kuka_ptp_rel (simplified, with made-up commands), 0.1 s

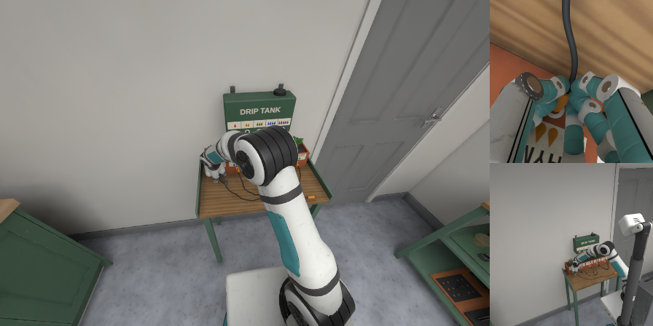R joints -26 33 98 -25 28 -20, 664 245 55, 43 -1 -90, 37 91 17, 5, tips 0 -16 148, 13 -5 147, 5 1 149, -2 9 151, -18 -11 145. Torso joints 580. Base. Camera 22 177 732, 72 -10 -68, -14 -99 0

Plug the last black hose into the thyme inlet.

PTP_REL {A1 -0.13, A2 -0.04, A3 0.76, A4 -4.93, A5 -1.69, A6 4.84}
GRIP(1.3)
SET_base({forward -0.4, left 0.0, turn_left 0.02})
